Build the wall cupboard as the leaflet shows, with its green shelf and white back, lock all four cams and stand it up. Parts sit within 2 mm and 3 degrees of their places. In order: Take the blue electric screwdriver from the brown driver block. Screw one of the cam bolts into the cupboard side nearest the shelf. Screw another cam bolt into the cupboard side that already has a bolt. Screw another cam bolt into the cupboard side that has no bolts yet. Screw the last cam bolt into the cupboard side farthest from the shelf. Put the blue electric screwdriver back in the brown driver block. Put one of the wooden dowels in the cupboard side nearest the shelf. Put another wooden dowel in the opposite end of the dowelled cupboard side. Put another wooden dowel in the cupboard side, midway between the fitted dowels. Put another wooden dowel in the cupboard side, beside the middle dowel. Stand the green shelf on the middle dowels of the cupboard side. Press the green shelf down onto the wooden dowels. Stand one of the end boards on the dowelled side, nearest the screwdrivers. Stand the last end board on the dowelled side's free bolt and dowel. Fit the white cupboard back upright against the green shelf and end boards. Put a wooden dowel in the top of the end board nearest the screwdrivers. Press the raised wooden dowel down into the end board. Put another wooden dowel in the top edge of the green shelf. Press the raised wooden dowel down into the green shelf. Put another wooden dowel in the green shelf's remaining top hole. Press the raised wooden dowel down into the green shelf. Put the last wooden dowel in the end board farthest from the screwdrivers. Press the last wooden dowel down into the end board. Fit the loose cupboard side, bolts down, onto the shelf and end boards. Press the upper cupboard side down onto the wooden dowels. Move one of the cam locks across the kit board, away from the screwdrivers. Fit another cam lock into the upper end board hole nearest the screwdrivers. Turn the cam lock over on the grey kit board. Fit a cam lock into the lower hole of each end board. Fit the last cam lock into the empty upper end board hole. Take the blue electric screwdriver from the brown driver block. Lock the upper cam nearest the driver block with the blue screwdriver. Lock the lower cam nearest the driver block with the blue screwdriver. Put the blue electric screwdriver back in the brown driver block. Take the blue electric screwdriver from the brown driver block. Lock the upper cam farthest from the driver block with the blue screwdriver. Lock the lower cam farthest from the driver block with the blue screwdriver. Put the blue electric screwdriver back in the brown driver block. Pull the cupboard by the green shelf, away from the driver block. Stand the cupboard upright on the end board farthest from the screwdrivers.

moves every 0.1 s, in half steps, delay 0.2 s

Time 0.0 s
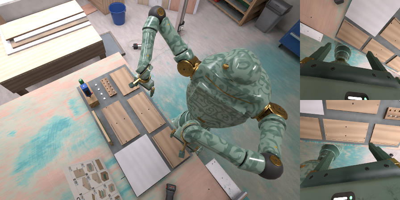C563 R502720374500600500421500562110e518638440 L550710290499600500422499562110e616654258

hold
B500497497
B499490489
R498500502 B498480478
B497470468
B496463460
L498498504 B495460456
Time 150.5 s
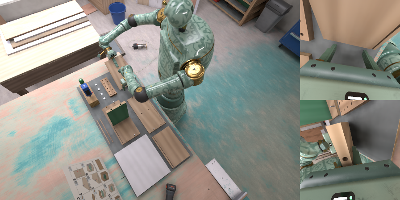C563 R448765454548550428472586542016e479717532 L471785419499600500583501556080e499704357

L533440456556456503500
L533446456564450502500
R504492500498500498500 L531448456566450500500
R504468502496502498500 L531448456568456492500
R512442497492504496500 L533446456571460484500
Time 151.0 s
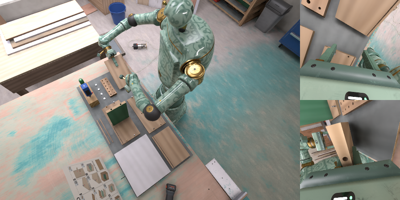C563 R448764454548550428472587542016e479716532 L479768407491593535564478574080e517700326

R544432469479512491500 L533444454573462482500
R580438439467520486500 L531442452573462482470
R598444426463522482500e558536539 L529442450573468478500
R596446428463520482500e558544525 L529444452571476474500
R577456441469516484500e547540513 L522454459559484478500
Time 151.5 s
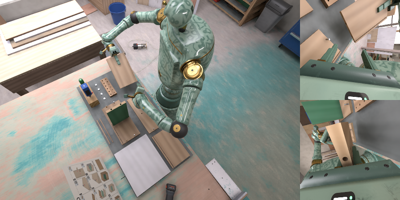C563 R456752448543538418480593532016e485716540 L487753395480558579531428562059e551704306

R557466456477510487500e538538504 L514464469545490485500e550526503
R548472465481508491500e536540496 L513470477537494488500e549548515
R546474465481508491500 L515472477535494486500e556570529
R544476467481510491500 L515474475535494486500e561580540
R542476469482508493500 L515476475533494486500e557582549
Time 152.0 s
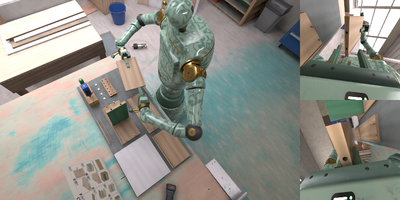C563 R474741433533512407495599511016e497726544 L492742386475521595510403524050e569709305

R531480478486506495500 L511482479525494490500e543564543
R517490489 Le522534525
hold
hold
R500498500
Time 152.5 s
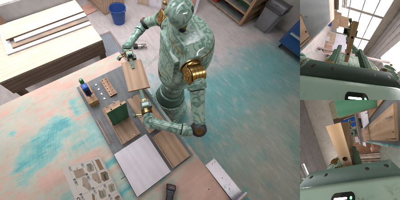C563 R483737427527500404500600500016e503732543 L495737380472501596500400501050e581725314

hold
hold
L497500510
L493500524e493524516
L489500543502502500500e488544531
L485500555e483554543
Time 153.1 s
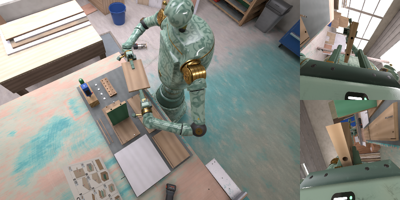C563 R483737427527500404500600500016e503731543 L495737381472501596500400501050e581726315

L482498559e478544537
L483498557
L485498557
L485498553
L488498541
